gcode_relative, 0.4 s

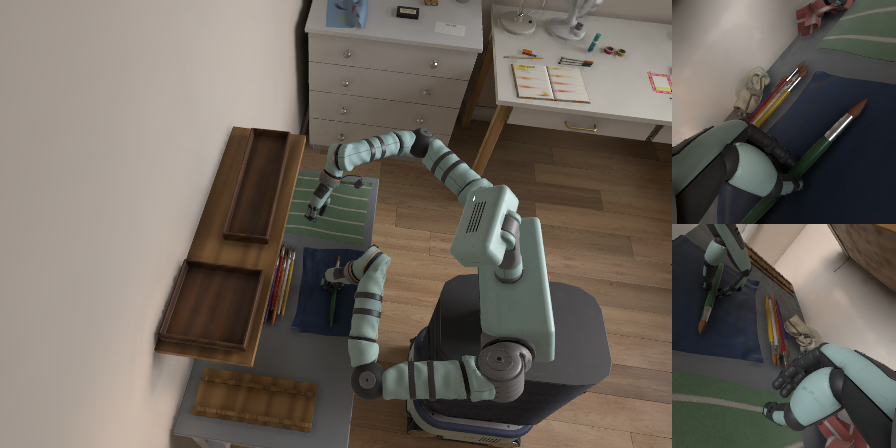R 631 -221 868, 4 5 -100, 59 81 7, 16, tips 13 25 104, 18 53 105, 4 54 106. L 554 -21 815, 0 0 -100, -100 0 0, 7, tips 13 -28 105, 18 -48 106, 4 -48 106. Base. Camera 523 629 2111, 3 -55 -83, -99 -12 4

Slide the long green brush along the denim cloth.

T1 G91 G1 X0.0 Y0.0 Z0.0 A0.0 B0.0 C0.0 S16.2
T2 G91 G1 X0.0 Y0.0 Z0.0 A0.0 B0.0 C0.0 S12.5
T2 M100 (thumb) -0.2 8.9 1.6
T2 M100 (index) 0.5 -6.9 1.4
T2 M100 (middle) 0.0 -5.5 1.1
